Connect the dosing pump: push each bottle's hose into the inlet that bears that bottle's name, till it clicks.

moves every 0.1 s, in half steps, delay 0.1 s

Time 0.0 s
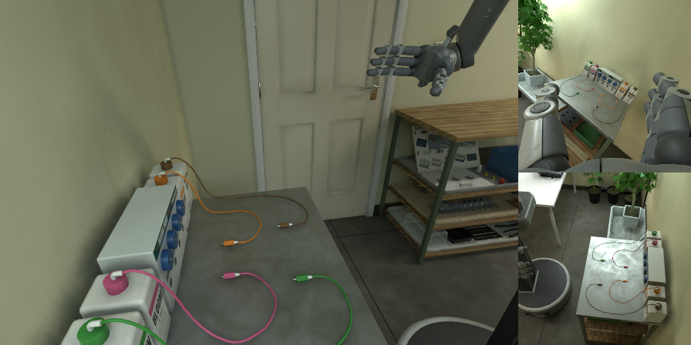C527 R595533436417507445446468578152t500408676i530590678m500590678r470590678e650448417

hold
Ri500503499r500503499
Ri500513494r500513494
Ri500520490r500520490
Ri500528483r500528483
Ri500522485r500522485
Ri500512490r500512490
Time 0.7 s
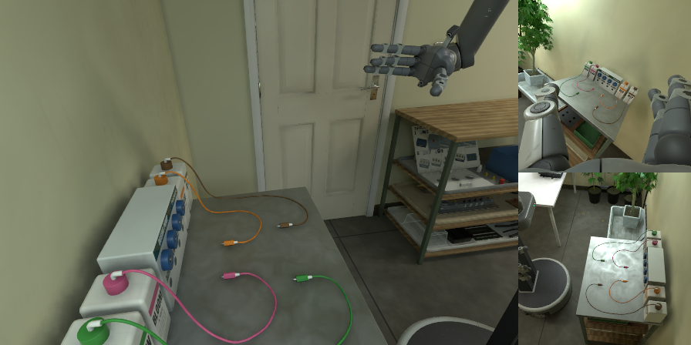C527 R595533436417507445446468578152t500407676i530615665m500590678r470615665e650448417

Ri500506494r500506494
Ri500504496r500504496
Rt500501500i500505495m500499500r500505495
R490500494502502497500t500509500m500491500
R475502484504504491500t500512500m500488500
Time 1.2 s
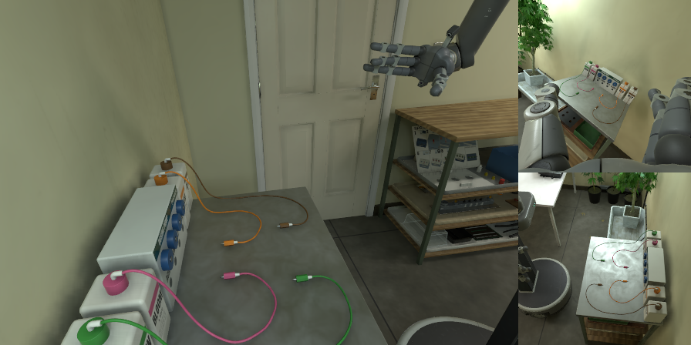C527 R595533436417507445446468578152t500408676i530620661m500589678r470620661e650448417

R456506469505508484500t500511500m500489500
R438508460507512478500t500509499m500490499
R428510454510514473500t500508499m500489499
R424510451511516472500t500507500m500489500
R423510450511516472500t500506500m500488500
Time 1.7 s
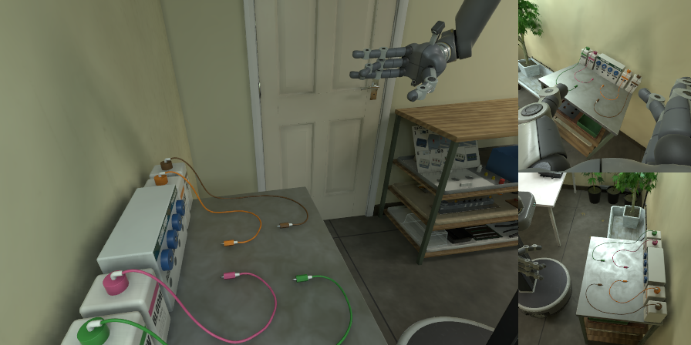C527 R579536427415526455448473581123t500424676i530619662m500570678r470619662e639439403

R423510450511518472500t500507500m500488500
R423512450513520473500t500508500m500488500
R424512451513520473500t500508500m500488500
R424514451513520473500t500509500m500488499
R424514451513520475500t500509500m500488494
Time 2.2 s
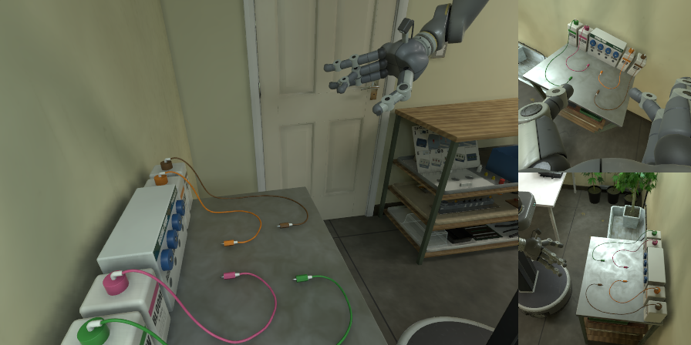C527 R557540414419552473457478587096t500434676i530619662m500552678r470619662e636428377

R423516450513520475500t500509499m500488488
R424518451513522475500t500510500m500487484
R423522453515522476500t500510500m500489488
R423524453516522479500t500510499m500490493
R428526456515522481500t500511492m500491498
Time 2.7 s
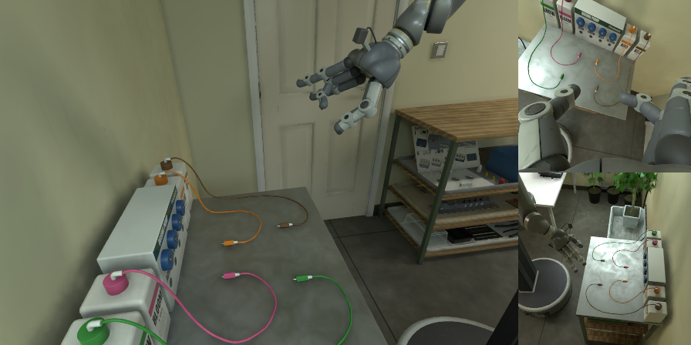C527 R536546401430571495469476592063t500447676i530619662m500532661r470619662e638424363

R435528461512522484500t500512487m500494499
R437530464513522487500t500512484m500495500
R433540464514522490500t500512488m500497500
R430548465513522491500t500509493
R448544474510518495500t500507498e438528493
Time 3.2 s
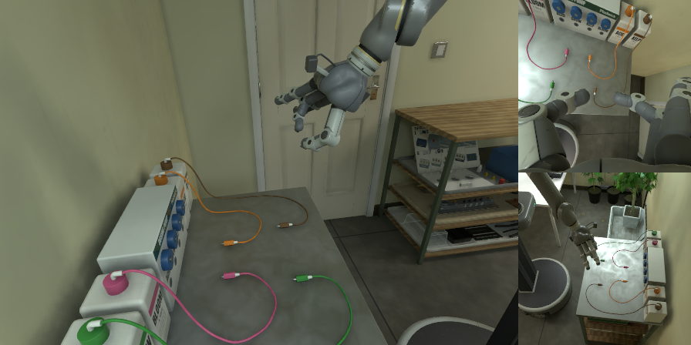C527 R518556392442579518486469594035t500466659i530619662m500524660r470619662e624428357

R468528487507510500500t500505500e463520514
R475520494504506505500t500505501e469516518
R477522492502506504500t500503500m500498499e470516514
R476524489501506503500t500505499i500503497m500494498r500503497
R477528492501506503500t500500499i500505495m500499500r500505495
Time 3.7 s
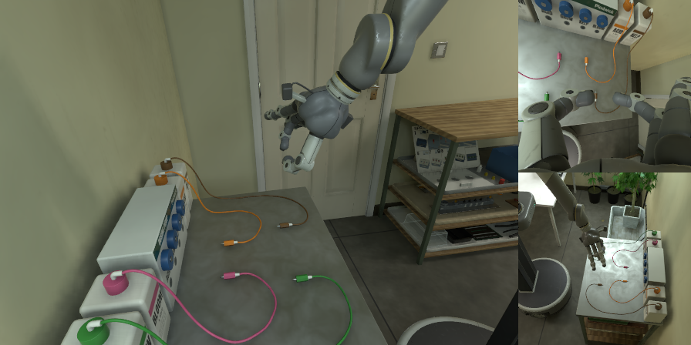C527 R510564388444578527495464593027t500472658i530619662m500523660r470619662e612434358

R474542495501504506500t500503499i500504497m500495499r500504497
R469558497500504512500t500501500i500505496m500503501r500505496
R464566496496502514500t500501501i500505496r500505496
R463574498493498519500i500504497r500504497
R463580502490494522500
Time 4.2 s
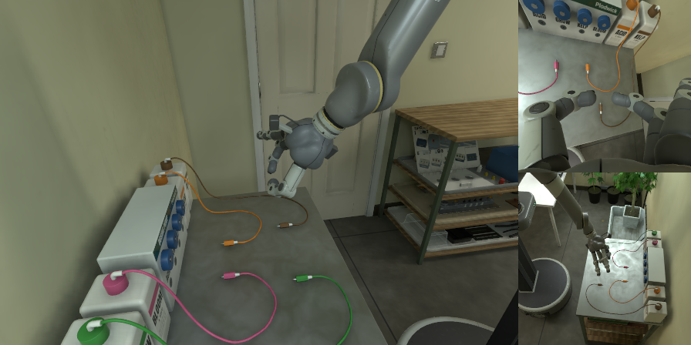C527 R501579387438574528501465594024t500475658i530623659m500522660r470623659e600444368

R462582504485490524500
R463582505482486524500
R467574507482484524500
R471566508484484521500
R480550506488486516500
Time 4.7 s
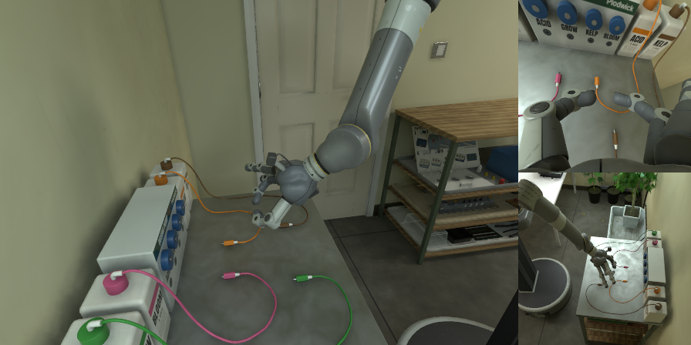C527 R491601388422562512497479598025t500475658i530624657m500523660r470624657e590470398

R486534503491490511500
R493518503496494507500
hold
hold
hold
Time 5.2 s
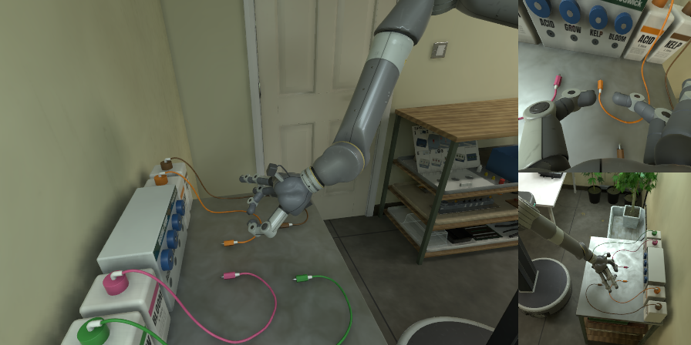C527 R487607388418557504493483598025t500475658i530625657m500523660r470625657e591484411

R488514500500500496500
R474530500499498490500
R464542501500498486500
R461548501503500485500
R460550500503500485500
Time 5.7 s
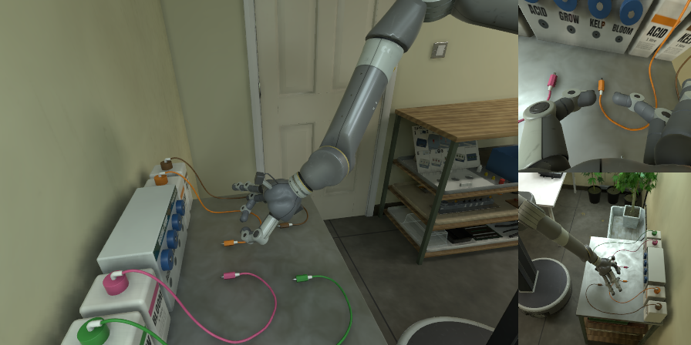C527 R482614389422563503490484598025t500475658i530625657m500523660r470625657e587487408

R462548500503500485500
R474540500502500489500
R487530499
R496516502
R500506500
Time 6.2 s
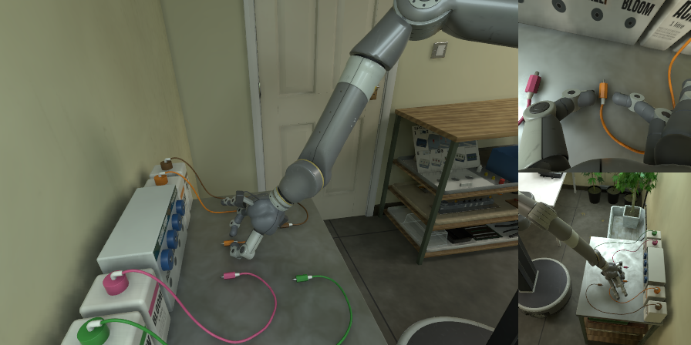C527 R474625389428570503489484598025t500475658i530625657m500523660r470625657e578495399

hold
hold
Rt500504500m500496500
Rt500505500
Rm500495500
Rt500504500m500495500
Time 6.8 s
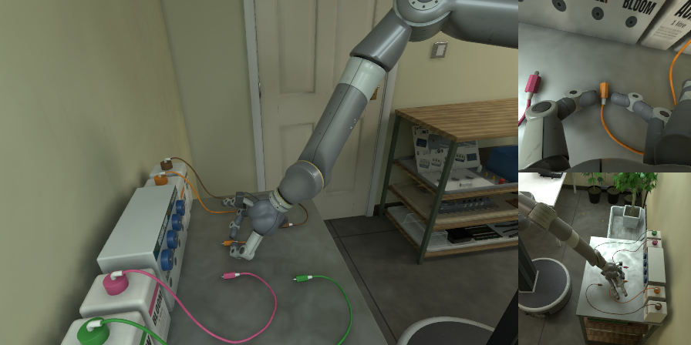C527 R474626388428570503489484598018t500478657i530625657m500520660r470625657e578496399

Rm500495500
Rt500503500m500495500
Rt500503500m500495500
Rt500504500m500495500
Rt500499500m500499500
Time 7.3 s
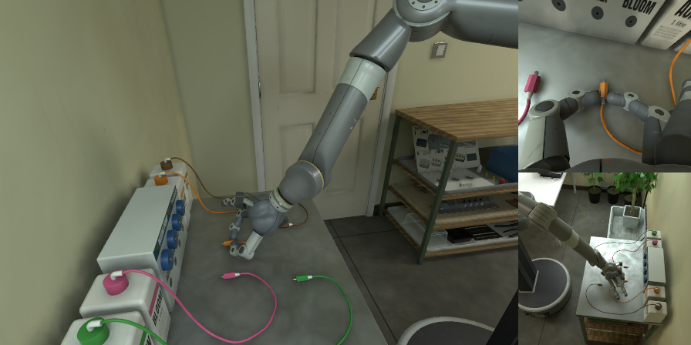C527 R474626389428570503489484598008t500482658i530625657m500513660r470625657e578496399

Rt500505497i500497503m500491495r500497503
Rt500509494i500493506m500484489r500493506
Rt500508496i500493506m500487492r500493506
Rt500510495i500492506m500485491r500492506
Ri500492506m500484491r500492506
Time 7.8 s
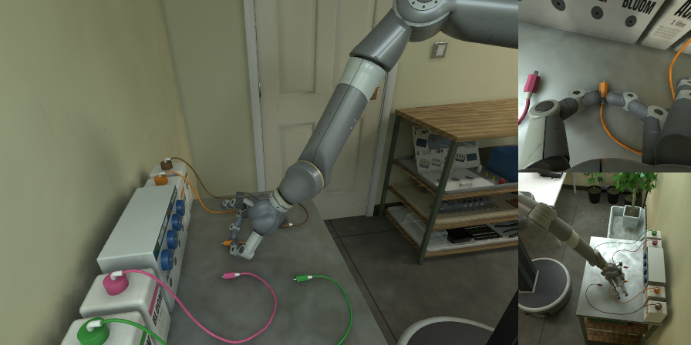C527 R474626389428569503489484598007t500482658i530619662m500513660r470619662e578496399

R500498500t500511494i500492506m500483490r500492506
R500482500i500492505m500482489r500492505
R499462497t500512494m500481489
R498440489497500501500i500496503m500480488r500495503
R496432473496502502500t500511494i500492504m500482489r500492505
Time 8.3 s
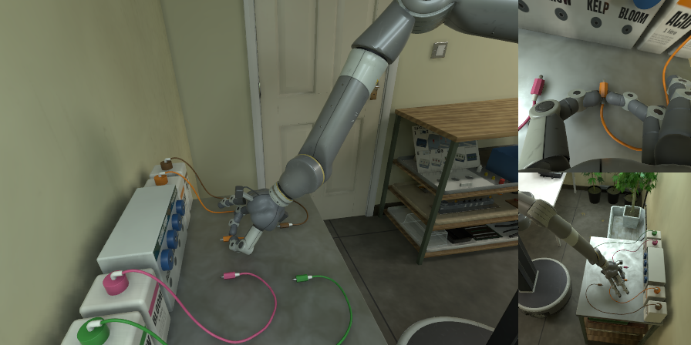C527 R474622389428569503489484598007t500482658i530608670m500513660r470608669e579492398

R494450446494502506500t500509495i500492505m500485491r500492505
R491474421489502510500i500494503r500492504
R488492411488504511500t500510494i500495503m500482489
R489500410488504511500t500508496m500486492r500496502
R487504409488504511500i500496501r500496502
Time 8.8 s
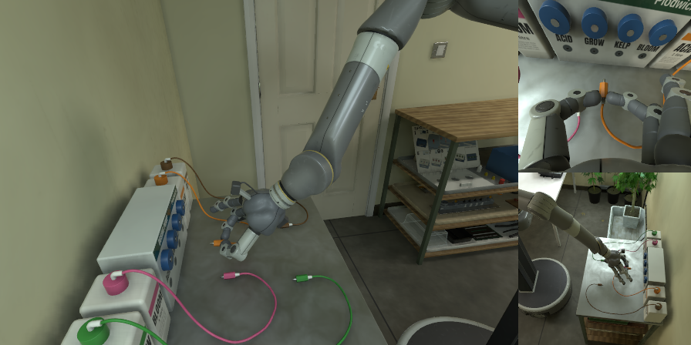C527 R472611372424565500492491599007t500482658i530600674m500513661r470598675e579486394

R481508414488504511500i500498500
R468516432490502508500i500499500
R458522451494500506500t500509495i500499500m500485491
R461524472
R470520488499500502500t500510494m500482489
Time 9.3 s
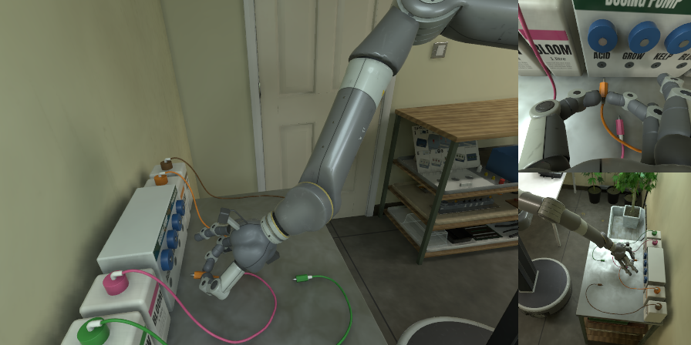C527 R463615351419558496495500600007t500482658i530595676m500513661r470595676e572496387

R484510499t500512493m500480487
Ri500499501r500499500
Rt500508495i500498501m500486491r500497501
R500498500m500486492r500499500
R497500501i500499500
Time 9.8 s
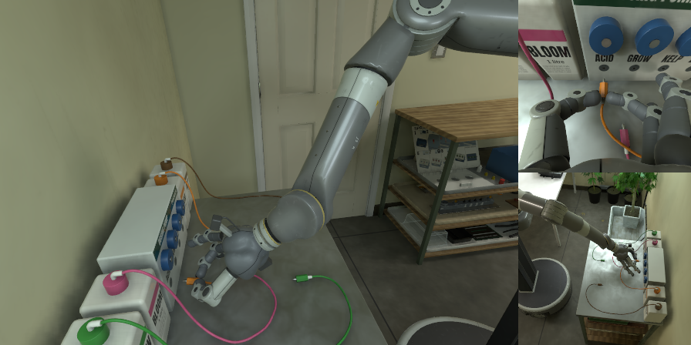C527 R460616350418557496495500600007t500482658i530593677m500513661r470593677e571500385

R487502499t500508496i500501500
R476502497
R476502497
R481500497
R485498497
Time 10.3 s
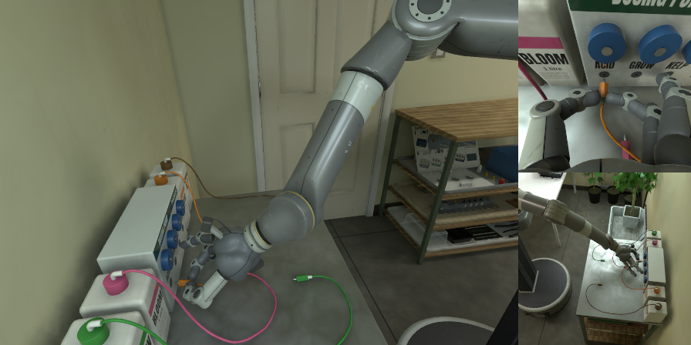C527 R455617350418558496495500600007t500482658i530594677m500513661r470593677e569502383

R488498497
R493498500500500504500
R496496502499500509500t500509495m500485491r500501500
R496494502499498513500t500510494m500482489
R493492503498498518500t500512493m500480487
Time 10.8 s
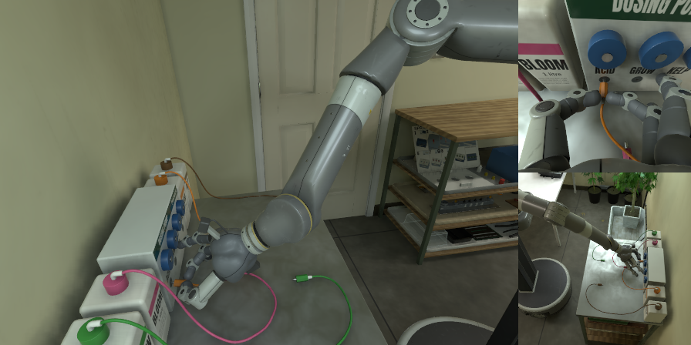C527 R454617350417555496495500600007t500482658i530594677m500513661r470594677e569505383

R492490502499498521500t500514492m500478485
R490492501500498522500t500515491m500475483
R490494501499498516500t500517490m500473481
hold
hold
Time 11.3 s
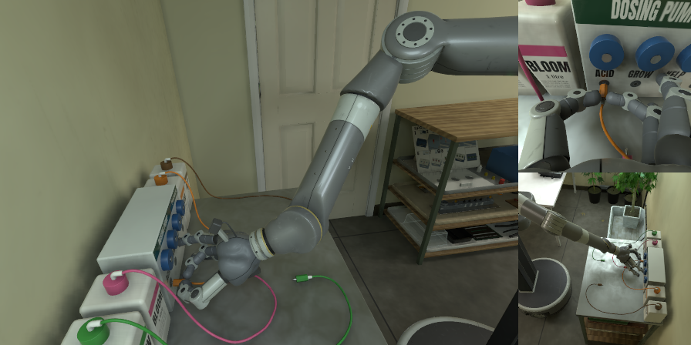C527 R453615350409542494493500600007t500482658i530594677m500513660r470594677e571514391

R496498500500500504500t500513492m500479486
R500500500500502507500t500505497m500492496
R500502500500502514500t500499500m500501500
R500500500499500521500t500498500m500502500
R500502500498500522500t500496500m500504500
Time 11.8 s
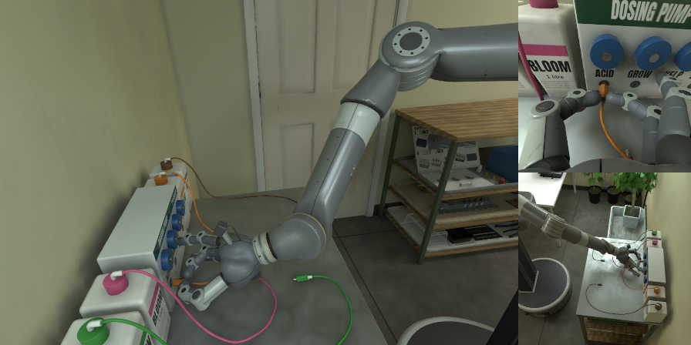C527 R453615350406534495494500600008t500482658i530594677m500513660r470594677e572518392

R504506500498500522500t500495500m500504500
R506510499499500521500
R506510499499502516500t500499500i500511494m500503500r500511494
Rt500501500i500519490r500519490
Ri500524486m500501500r500523486
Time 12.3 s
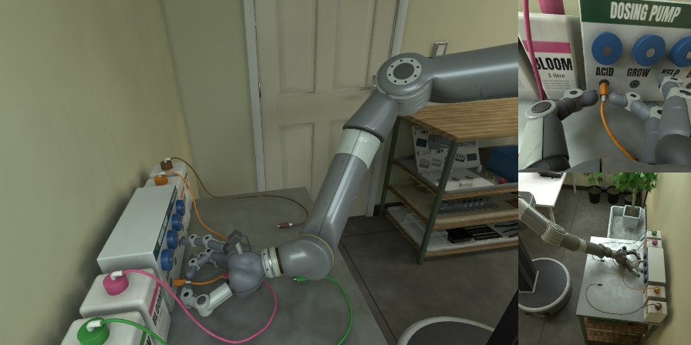C527 R454617349402518495495500600017t500478658i530599674m500518660r470599674e574531395

Rr500516489
Rt500501500i500511491
Rt500505500i500508493m500495500r500509492
Rt500505500
Rt500505500m500494500
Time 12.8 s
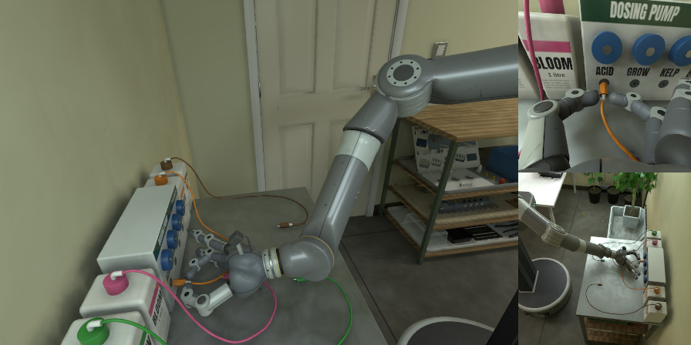C527 R454617350402518495495500600012t500481658i530621660m500516661r470617663e574532395

Rt500504500m500494500
Rt500501498i500502498m500495497
Rt500502497i500500499m500494496r500503497
Rt500504497i500499501m500493496r500502498
R497494501500498500500i500499501r500501499
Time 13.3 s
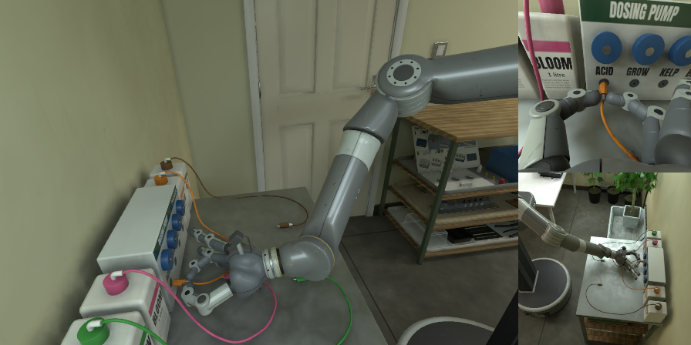C527 R454617350402518495495500600007t500482658i530622660m500513660r470620661e574532395

R494490501t500506498m500493497r500501499
R487490499t500506497i500499500m500492496r500501499e495490492
R479496496500502500500e492496483
R473498494500504500500t500507497i500498501m500490496r500501499e489502476
R474500495i500494504m500489495
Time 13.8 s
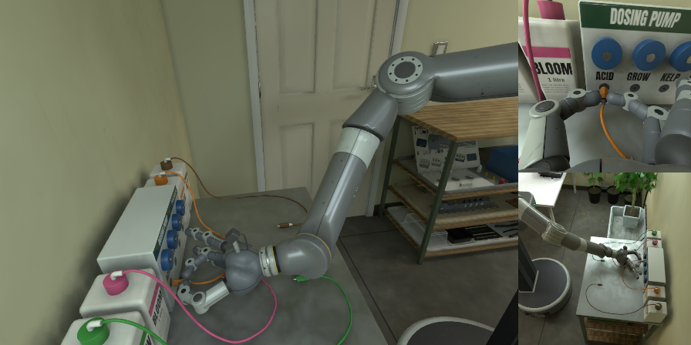C527 R452615349402518495495500600007t500483658i530619662m500513660r470616664e573531394

R484500495500502500500
Rt500507497i500495504m500487494r500502498
Ri500496503m500486493r500502498
Rt500508496m500485492
Ri500497502r500503497
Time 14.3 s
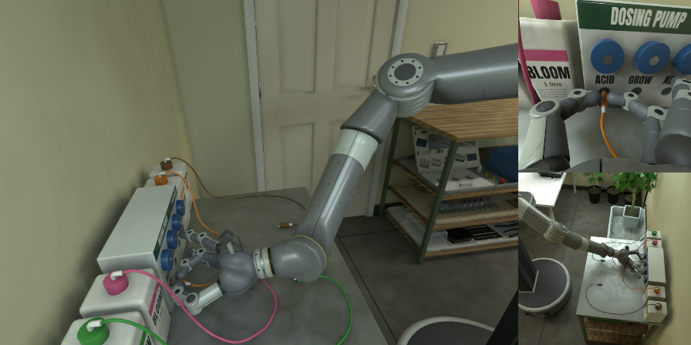C527 R449615349402518497497500600007t500483658i530612667m500514661r470612668e572531391

Rt500509495i500497502m500484491r500504497
Rt500507497m500487494r500504497
R497500498t500502499i500501500m500495498r500502499
R498500499t500499500i500502499m500501500r500501500
Rt500498500m500502500
R500500500t500496500m500504500
R503502499t500495500m500505500
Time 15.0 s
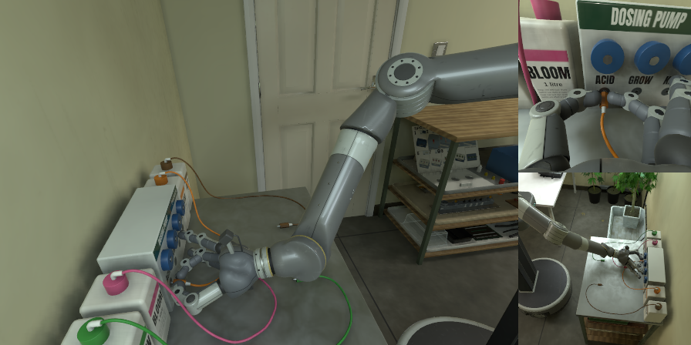C527 R449615349402518497496500600009t500483658i530611668m500514661r470612668e572531391

R504504500500498500500
R511506502t500498500i500505496m500503500r500505496
R515508503i500509493r500508494
R516510501i500510492r500510492
R516510501i500508493
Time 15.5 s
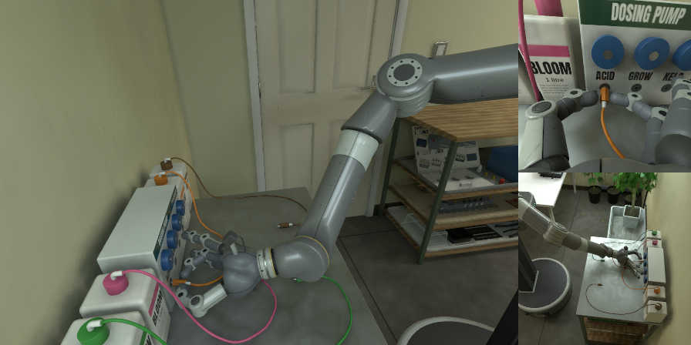C527 R451616349402518496496500600018t500478658i530615665m500520661r470613667e573531393

Ri500505496m500500499
R503502499i500504497r500506495
Rr500506494
Rr500507493
hold
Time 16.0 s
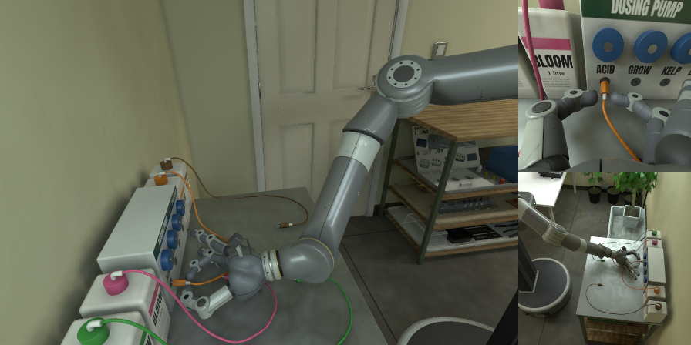C527 R454618349402518496496500600019t500478658i530625657m500520660r470622659e573532394

Rt500505500m500495500r500502498
Rr500499501
hold
Rt500504500m500495500
Rm500495500r500499501
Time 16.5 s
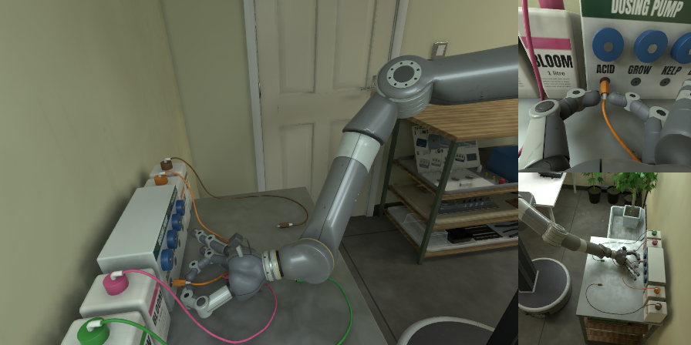C527 R454618349402518496496500600010t500482658i530625657m500515660r470625656e573532394

Rt500503500m500500501
R500500500t500501499m500497498
Rt500508495i500497503m500486492r500495504
Rt500513491i500493506m500477485r500493506
Rt500516489i500491507m500473482r500492506
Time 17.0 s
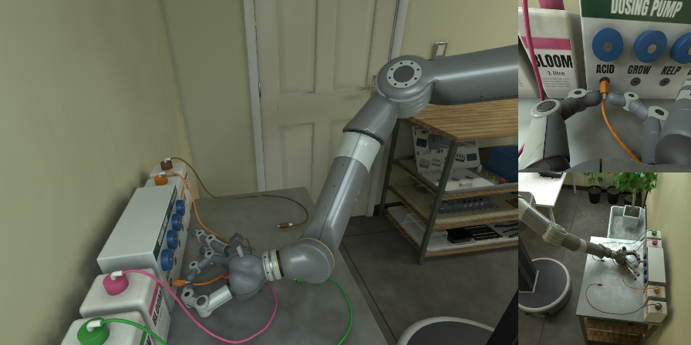C527 R454618349402518496496500600007t500484658i530625657m500514660r470625657e574532394

R499498502500498500500i500492506r500492506
R499494502500496500500t500517489i500492506r500492506
R496492502500496500500i500492505m500473482r500492505
R496490502i500492505r500492505
R494488501i500492505r500492505
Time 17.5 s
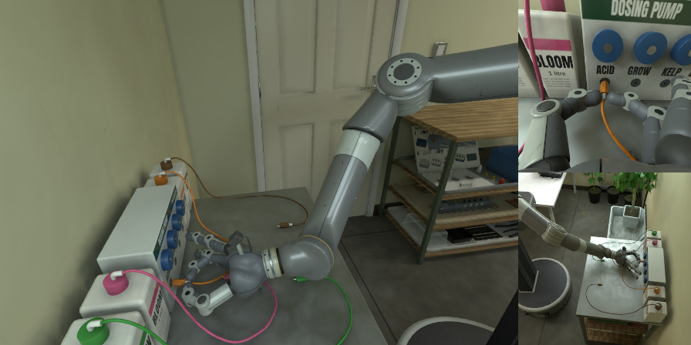C527 R454617349402518493493500600007t500484658i530612667m500514660r470612667e574531394

R494492501i500492505m500472482r500492504
Ri500492505r500492504
Ri500493504r500493504
hold
R490498501r500496503
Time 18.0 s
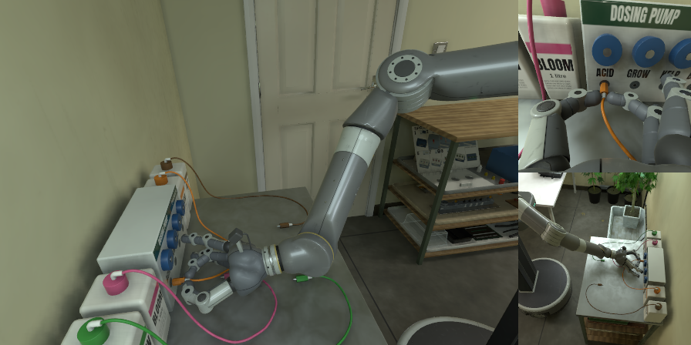C527 R454616350402518493493500600007t500484659i530600674m500514660r470600673e574530395

R484498499499502502500i500498500r500496502
R473496497499504502500
R469496497502506501500i500498501
R472496499
R481496500
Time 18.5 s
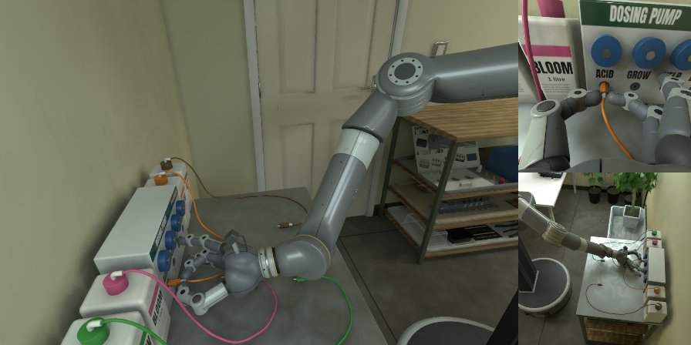C527 R451616349402518495495500600007t500484658i530596675m500514660r470595676e573531393

hold
hold
hold
hold
hold
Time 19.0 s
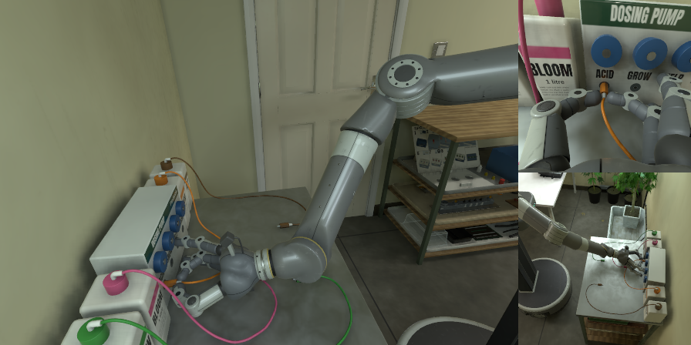C527 R450616348402518496496500600007t500484659i530596676m500514661r470595676e572532391

R496496502
R502498501
R504500500
R504500500
R504500500t500519488i500499500m500472481
hold
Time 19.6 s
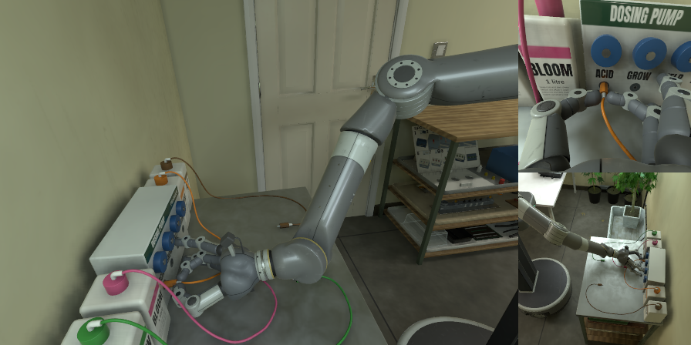C527 R450616348402517496496499600006t500483659i530596676m500513661r470595676e572532391

R503500499
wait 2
Rt500513491i500508496m500480486r500508496
R500500500t500501496i500519489m500496494r500520489
Rt500492499i500522486m500508498r500522487
Rt500490500i500519487m500511499r500520487
Rt500490500i500513491m500512501r500514489
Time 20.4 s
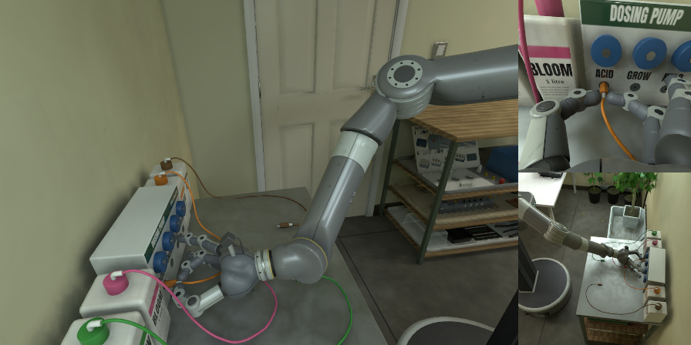C527 R450616348402517496496499600008t500482658i530610668m500514659r470611668e572532391

Rt500495500m500506501
Rt500499499i500505496m500501500
hold
hold
R502498501498502499500
R513490501500504493500i500502498
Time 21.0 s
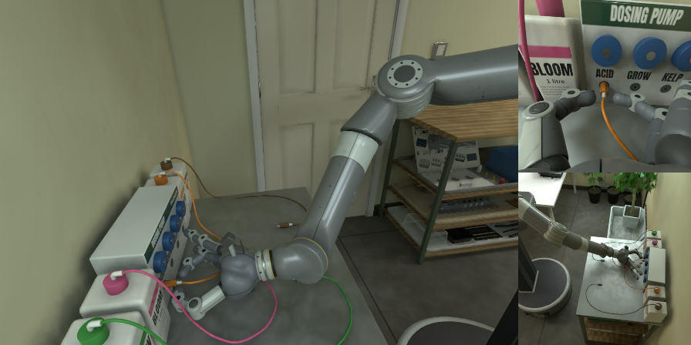C527 R450616348402517496496499600026t500475657i530623658m500524660r470625657e572532391

R528480501501504487500
R544474502501504479500
R552474505503504473500
R556478510506500468500
R558484513510498466500
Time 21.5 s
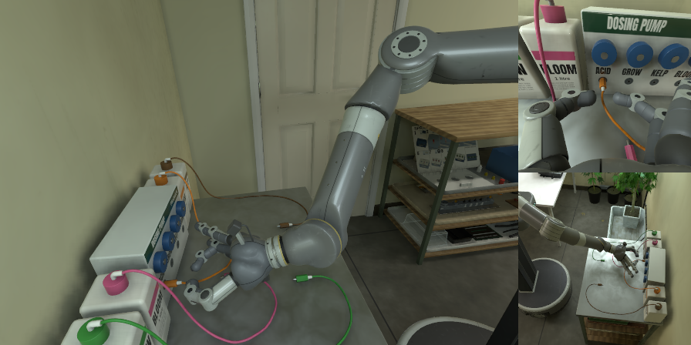C527 R459611349405532500500499600026t500475657i530623659m500523660r470625657e573517396

R561494520513498465500
R561504523513496465500
R558516528513496465500
R553526532513498468500
R542524527512500474500
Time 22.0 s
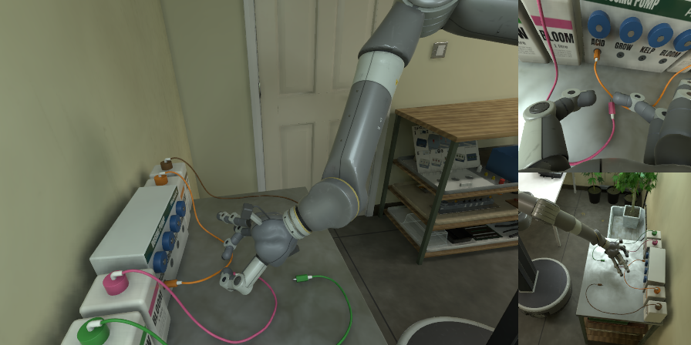C527 R476611355419559502495489599026t500475657i530623659m500523660r470625657e576492393

R529518518509500482500
R515510510505500489500
hold
hold
hold
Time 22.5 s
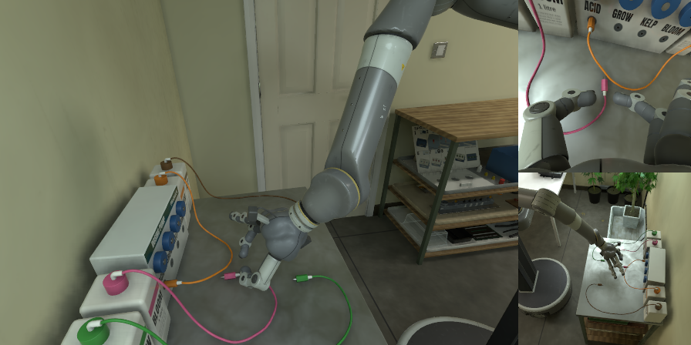C527 R483616359429570506493484598026t500475657i530623659m500523660r470625657e576485388

R492510502500498500500
R482522505500496500500
R477534509500494500500
R475538510500494500500
R481532507
